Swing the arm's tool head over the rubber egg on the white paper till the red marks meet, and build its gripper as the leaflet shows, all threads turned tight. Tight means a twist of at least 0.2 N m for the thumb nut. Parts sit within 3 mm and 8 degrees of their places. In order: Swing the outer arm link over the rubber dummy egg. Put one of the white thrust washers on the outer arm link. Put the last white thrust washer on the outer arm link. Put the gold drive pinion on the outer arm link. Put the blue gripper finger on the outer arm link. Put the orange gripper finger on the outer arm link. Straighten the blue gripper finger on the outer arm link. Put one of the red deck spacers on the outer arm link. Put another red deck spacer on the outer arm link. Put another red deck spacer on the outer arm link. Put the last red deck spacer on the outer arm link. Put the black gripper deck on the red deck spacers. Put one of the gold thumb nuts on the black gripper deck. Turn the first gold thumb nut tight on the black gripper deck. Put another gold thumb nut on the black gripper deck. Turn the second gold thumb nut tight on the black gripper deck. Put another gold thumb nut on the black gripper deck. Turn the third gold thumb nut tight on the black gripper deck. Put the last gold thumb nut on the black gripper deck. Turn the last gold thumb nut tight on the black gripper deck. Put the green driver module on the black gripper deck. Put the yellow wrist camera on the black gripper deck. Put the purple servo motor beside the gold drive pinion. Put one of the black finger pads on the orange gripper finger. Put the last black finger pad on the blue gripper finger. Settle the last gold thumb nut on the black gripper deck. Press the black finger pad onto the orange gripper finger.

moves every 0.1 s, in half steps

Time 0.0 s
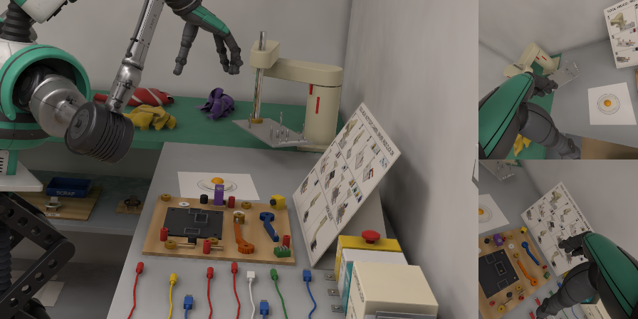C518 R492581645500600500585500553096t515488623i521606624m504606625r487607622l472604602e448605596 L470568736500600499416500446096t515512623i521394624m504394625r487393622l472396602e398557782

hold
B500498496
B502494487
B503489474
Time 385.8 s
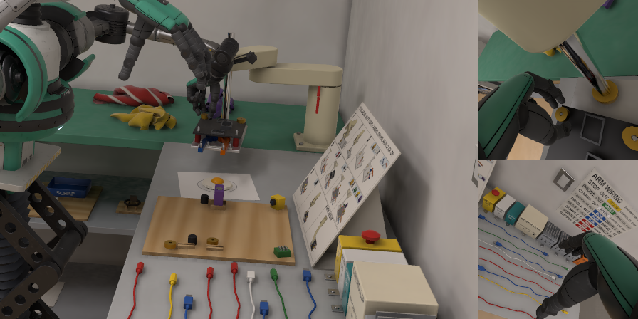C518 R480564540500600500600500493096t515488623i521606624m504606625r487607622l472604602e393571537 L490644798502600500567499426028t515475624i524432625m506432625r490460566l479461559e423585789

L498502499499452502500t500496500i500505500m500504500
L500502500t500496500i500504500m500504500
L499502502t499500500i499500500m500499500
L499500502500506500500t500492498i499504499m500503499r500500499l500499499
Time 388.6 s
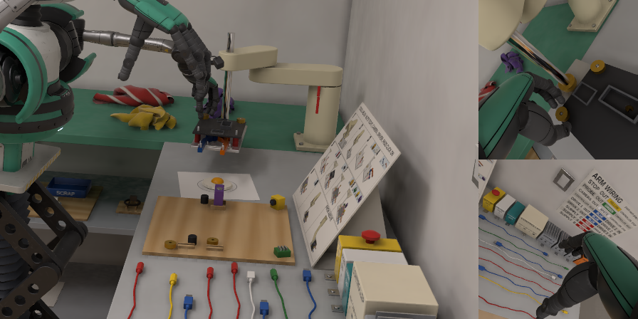C518 R480565540500600500600500493096t515488623i521606624m504606625r487607622l472604602e393572537 L490644798502600500461500408031t516476624i524431625m506430625r490461561l479460555e394593792

L500500500499392502500r500499503
L500500500499392502500r500500502l500500504
L500500500500392503500r500500502l500500502
L501500498500394503500r500500502e595472481
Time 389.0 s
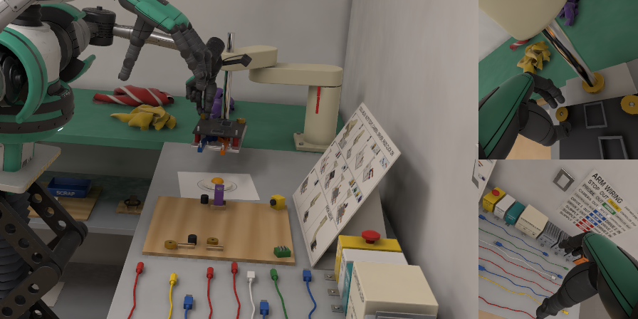C518 R480565540500600500600500493096t515488623i521606624m504606625r487607622l472604602e393572537 L490644798502600500537499407032t515477624i524430625m506430625r490460565l478461559e415587791

L501500498499404502500
L500498500499422502500
L497500500499454502500
hold
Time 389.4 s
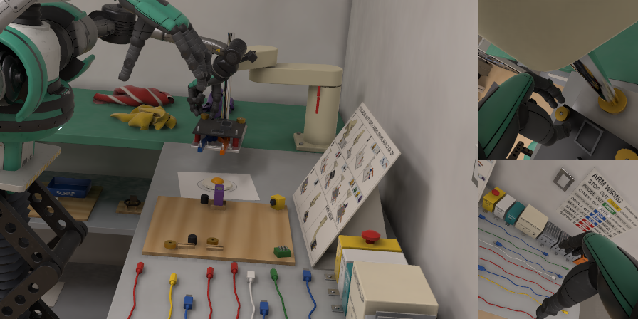C518 R480565540500600500600500493096t515488623i521606624m504606625r487607622l472604602e393572537 L490644798501600500581499441032t515477624i524430625m506430625r490460566l478461560e427585788

hold
L500500500500500500500
hold
Lt500498500m501502500
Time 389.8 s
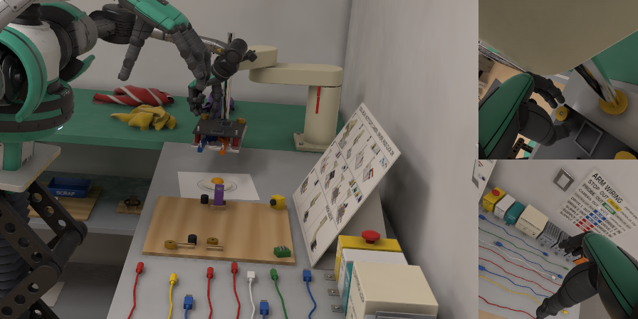C518 R480565540500600500600500493096t515488623i521606624m504606625r487607622l472604602e393571537 L490644798501600500581499442032t515477624i524430625m506430625r490460566l478461560e427585788

L500502500t500495500i500506500m501504500
L500504500i500508500
Lt500496500i500503500m500504500
Lt500496500i500503500m500504500
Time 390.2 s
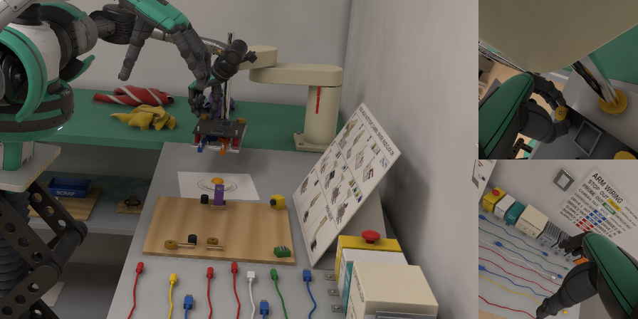C518 R480565540500600500600500493096t515488623i521606624m504606625r487607622l472604602e393571537 L490644798501600500581499442022t515472624i524435625m507435625r490460566l478461560e427585788

Lt500501500i500499500m500499500
L500500500500504500500t501489497i499505499m499504498r500500499l501500499
L500500500500526500500t502477492i498511497m499509496r500500497l501500497
L499498502500552500500t503470488i498515495m499514494
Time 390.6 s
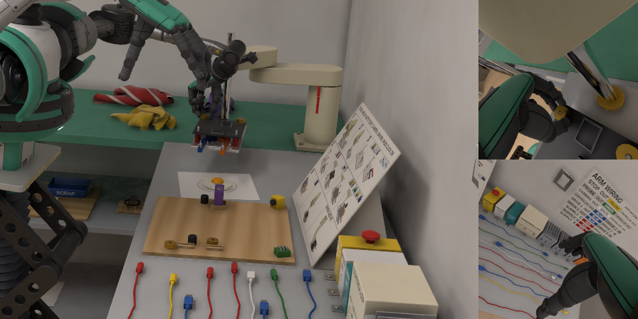C518 R480565540500600500600500493096t515488623i521606624m504606625r487607622l472604602e393571537 L490645798501600500573499432017t516469624i523437625m506437624r490460564l479461558e426585788

L497498500500572500500t502473489m500512495r500500497
L497498500500584500500t502474490m500511496r500500497l501499497
L498498499502590501500t502476491i498512496m500509497
L500498500503590500500t501478492i498511496m500508497r500500497e419524512
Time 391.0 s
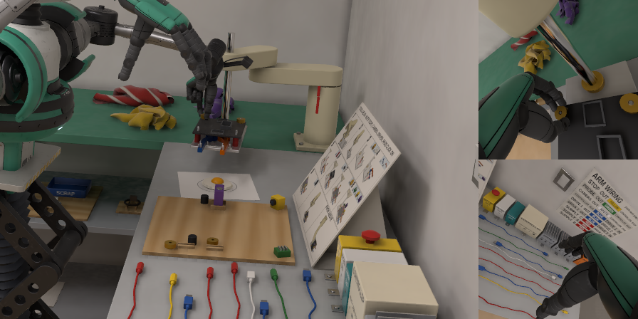C518 R480565540500600500600500493096t515488623i521606624m504606625r487607622l472604602e393571537 L490645798501600500521500402016t516469624i523437625m506438624r490460561l479460555e414587792

L500498500501590498500t501481493i499510497m500507497r500500497l500500498
L500498500500590500500t501483495i499509498m500506498l500500498e411532503
L500498500500590500500t500485495i499508498m500505498r500499497l500500498
L500498500501590498500t500486496l500499498e416530491
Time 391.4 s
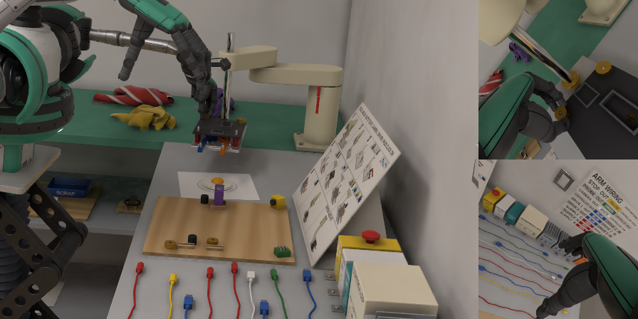C518 R480565540500600500600500494096t515488623i521606624m504606625r487607622l472604602e393572537 L490645798500600500456500410017t516469624i524437625m506437624r491459558l479460552e396593792

L500498500501590498500t500488497i499506498m500504499
L502498501498590499500t500489497m500503499r499499499e438520486
L502498501498580499500l500499499
L502498501500566497500t500492498i499504499m500502499
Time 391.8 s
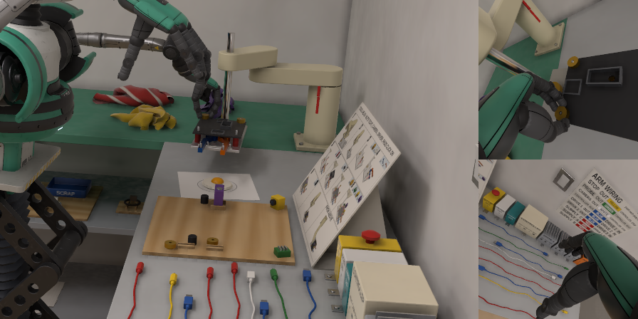C518 R480565540500600500600500493096t515488623i521606624m504606625r487607622l472604602e393571537 L490645798500600500413500451018t515470624i524437625m506437625r490458556l478459551e383597790

L502498501500542497500t500497500i500501500m500501500r501500500l500500501
L502498501498518499500t500501500i500499500m500499500l500501501
Li500499500m500498500
L500496500500492500500t500501499i500498500m500497500e506508500
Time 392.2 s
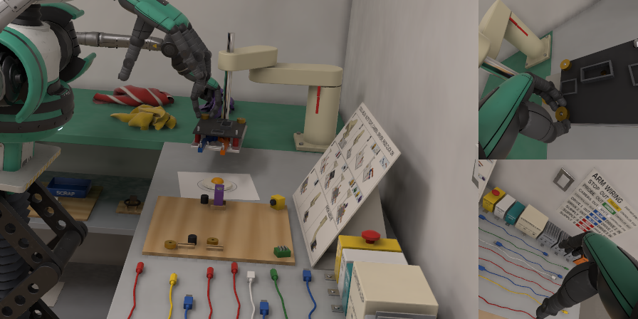C518 R480565540500600500600500493096t515488623i521606624m504606625r487607622l472604602e393572537 L490644798501600500407501463021t516472625i524436625m506436625r491458557l478459552e381597789

L500496500500464500500t500501500i500497500m500497500e509504502
L500498500500436500500t500505500i500494500m500495500r499501502l501500501
L501500498500414500500r500502503l500500502
L501500498498400499500m500496500r499501506l501501505e570482513
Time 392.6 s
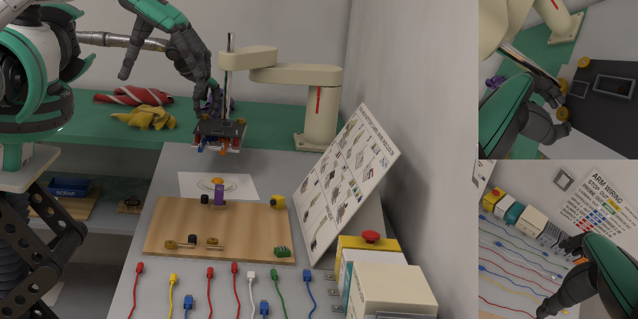C518 R480564540500600500600500493096t515488623i521606624m504606625r487607622l472604602e393572537 L490644798501600500436501423031t516477624i524431625m506431625r491460559l478460553e386596791

L500500500498394499500t499501500
L502500501499392502500i500499500r500501503l500501502
L500502500500390503500r500500502l500500502
L500500500500392503500r500500502
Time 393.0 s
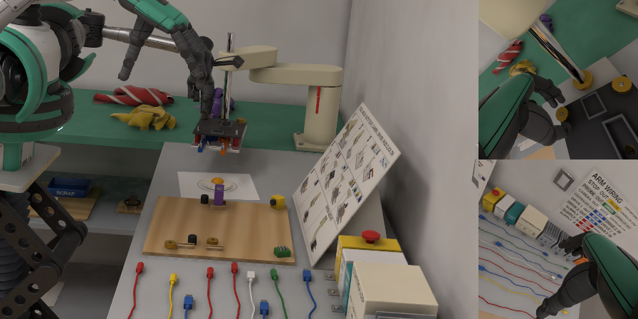C518 R480565540500600500600500493096t515488623i521606624m504606625r487607622l472604602e393572537 L490644798502600500509500400033t515477624i524429625m506429625r490460563l479461557e405590793

L500500500500392503500r500500502
L500500500499394502500t500497500i500503500m500502500r500500502l500500502
L500500500499404502500t500494500i500505500m500504500e577476481
L500498500499420502500r500499501
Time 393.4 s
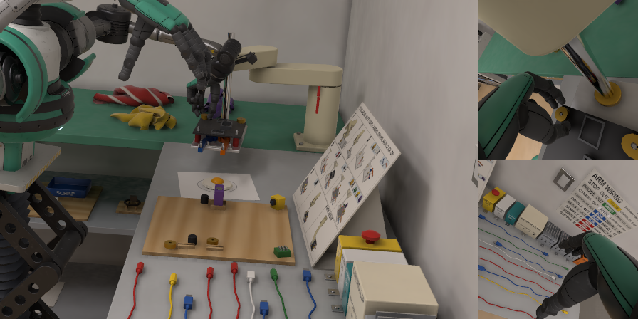C518 R480565540500600500600500493096t515488623i521606624m504606625r487607622l472604602e393572537 L490644798502600500573499431026t515473624i524433625m506432625r490460566l478461559e423585789

L500498500502452501500t500495500i500505500m500504500
L498504499t500496500i500504500m500504500
Lt500501500m500504500
L500500500499506502500t500497499i500501500m500500499
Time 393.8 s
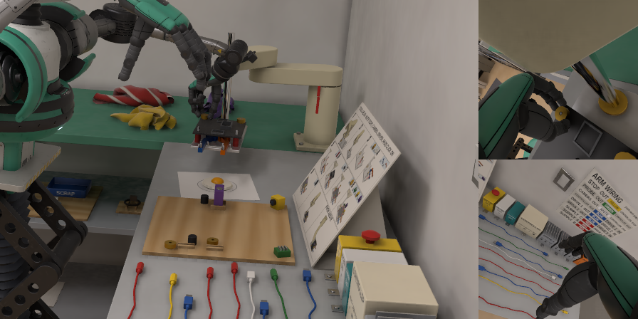C518 R480565540500600500600500493096t515488623i521606624m504606625r487607622l472604602e393571537 L490644798501600501581500442020t515472625i524437625m506436625r490460566l478461559e427584788

L500500500500526500500t501490497i499503499m500502499r500500498l501500498
L500500500500552500500t502483495i499506498m500504498r500500497
L497500500500574500500t502483495i499507498m500506498l501500497
L497498500500584500500t500483495i499507498m500507498r500500497
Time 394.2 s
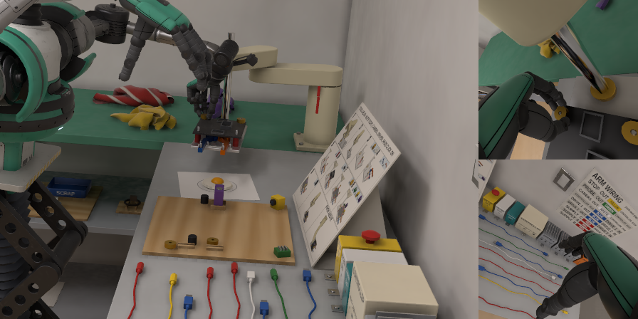C518 R481565540500600500600500493096t515488623i521606624m504606625r487607622l472604602e393571537 L490644798501600500551500414016t517468624i524438625m506436624r490460563l479461557e421585790

L497498500500590500500i499508497m500508497r500500497l500500498
L499498502500590500500l500500498
L499498502501590498500t499485495i499507498m499507498r500500497l500500498e413532507
L499498502501592498500t498486495i499505498m499505498l500499498
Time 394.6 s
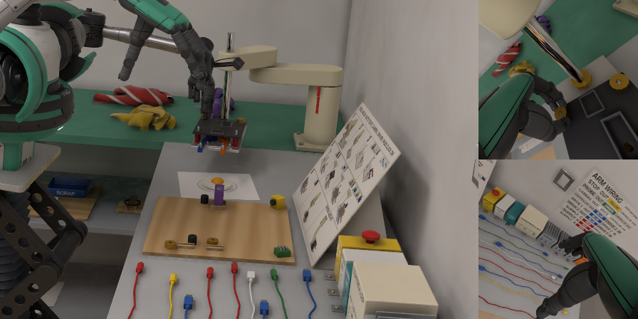C518 R480565540500600500600500493096t515488623i521606624m504606625r487607622l472604602e393571537 L490645798501600500488500401016t517468624i524439625m506437624r491460560l479460554e405590793

L500498500501592498500t498487496i499505499r500499497l500499498
L499498502501590498500t498489497i499504499l500499498e416530491
L499498502501590498500l500499498
L499498502501590498500m500504499r499499498
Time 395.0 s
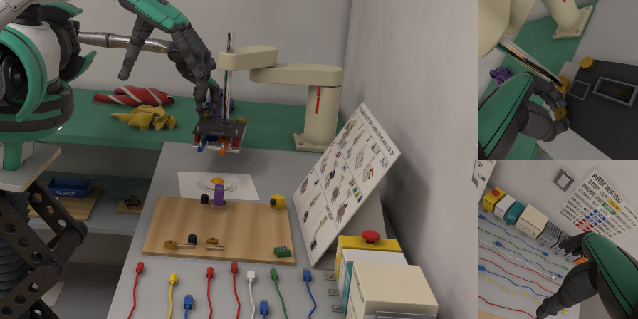C518 R480564540500600500600500493096t515488623i521606624m504606625r487607622l472604602e393571537 L490645798500600500430500429016t516469624i523438625m506436624r491459557l478459552e389596791

L499498502501582498500t498490497l500499499e452512488
L500498503501566498500t499492498i500503499m500503499
L500498503500542497500t500497499i500501499m500501499r500500501
L500498503498518499500t500501500i500499500m500500499r501501501l500501501
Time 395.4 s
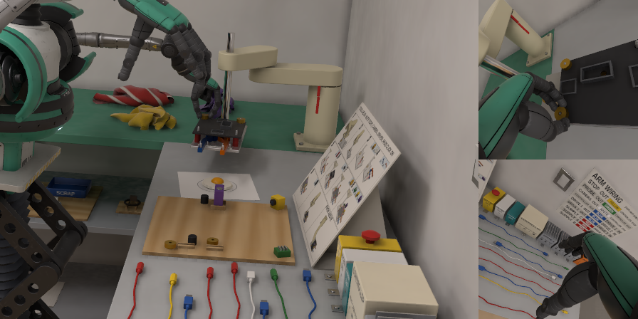C518 R480565540500600500600500493096t515488623i521606624m504606625r487607622l472604602e393571537 L490644798501600500407501462018t516469624i524438625m506436625r490458557l478458551e382597789

L500496503t500501500i500498500m500499500
L502496501500492500500t499502500i500498500m500498500
L502496501500466500500i500497500m500497500e511506502
L500498500500438500500t499506499i500494500m500494500r500500501l501500501
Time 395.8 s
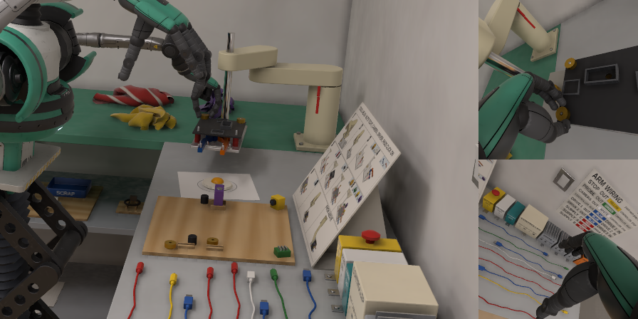C518 R480565540500600500600500493096t515488623i521606624m504606625r487607622l472604602e393571537 L490644798501600500414501448023t515472624i524435625m506433624r491459557l478459552e382597790

L501500498498414499500m500496501r500501502l501501504
L501502498500400500500t500504500i500496501r499499505l500501503
L500500500500394500500m501499501r499500504e590478512
L502500501499392502500i500499500l500500502
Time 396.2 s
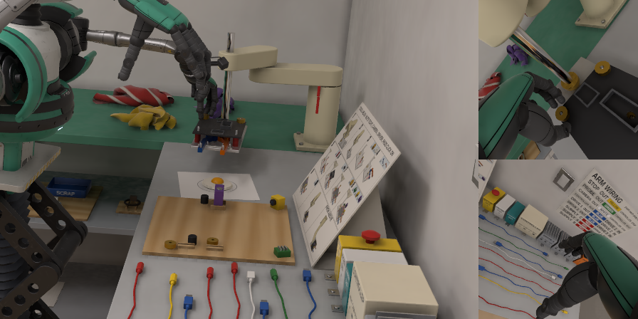C518 R480565540500600500600500493096t515488623i521606624m504606625r487607622l472604602e393571537 L490644798502600499470500405032t515477624i524430626m506430625r490459562l478460555e395594792

L502498501499392502500r500500502
L500500500500392503500r500500502
L500500500500392503500r500500502l500500502
L500500500500394503500r500500502
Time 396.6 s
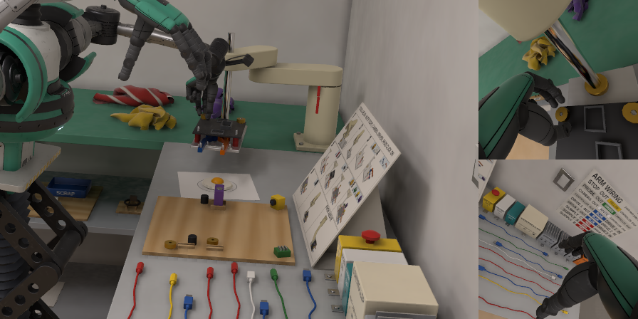C518 R480565540500600500600500493096t515488623i521606624m504606625r487607622l472604602e393571537 L490644798502600500546499411032t515477624i524430625m507430625r490459564l478460558e415587791

L501498498499404502500r500500502
L500498497499420502500l501500501
L498498499499452502500
hold
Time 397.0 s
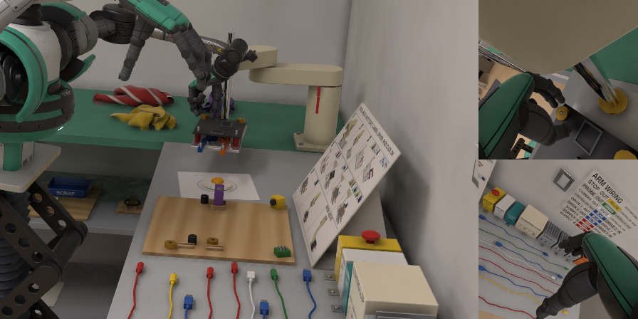C518 R480565540500600500600500493096t515488623i521606624m504606625r487607622l472604602e393572537 L490644798501600500582499442032t515477624i524430625m507430625r490459566l479460559e427584788

Ll500501501
hold
Lt500497500i500502500m500503500
L500504503t500495500i500504500m500505500
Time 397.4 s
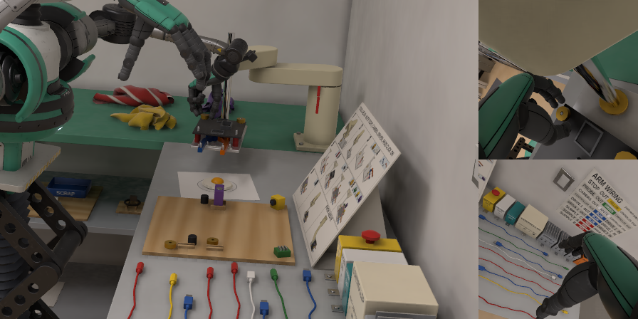C518 R480565540500600500600500493096t515488623i521606624m504606625r487607622l472604602e393571537 L490644798501600500581499442030t515476624i524431625m507431626r490459566l479461560e427584788

L500506503m500506500
Lt500496500i500504500m500506500
Lt500496500i500504500
Lt500501500i500504500
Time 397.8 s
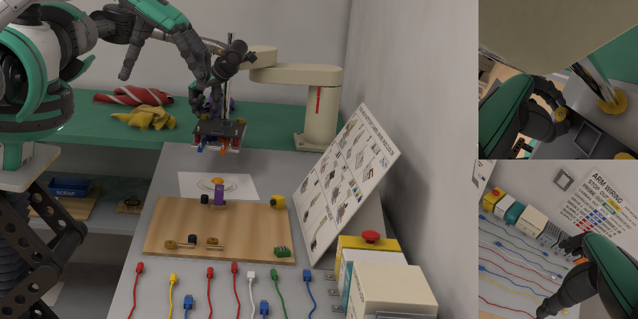C518 R480565540500600500600500493096t515488623i521606624m504606625r487607622l472604602e393571537 L490645798501600500581499442021t515472625i524436625m507437626r490459566l479461560e427585788

L500500500500504500500t500491497i499503499m499505497r500500499l500500499
L500500500500526500500t501481494i499506498m499509496r500500497l501500497
L500500500501552498500t502477492i499507497m499511495
L497498500501574498500t501479493m500510496r500500497l501499497
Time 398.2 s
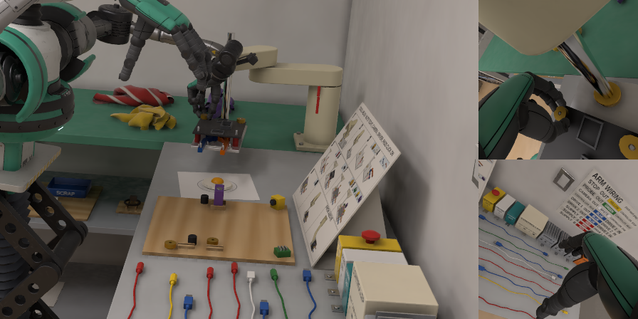C518 R480565540500600500600500493096t515488623i521606624m504606625r487607622l472604602e393571537 L490645798501600500564499423017t516470624i523438624m506438625r490460563l479461557e424585789

L497498500500584500500i499508498m500511496r500500497l501499497
L499498502502588501500m500510496
L500498500503590500500t500481494r500500497l500500498
L500498500501592498500t500483495i499507498m500508497r500500497l500500498e413530507
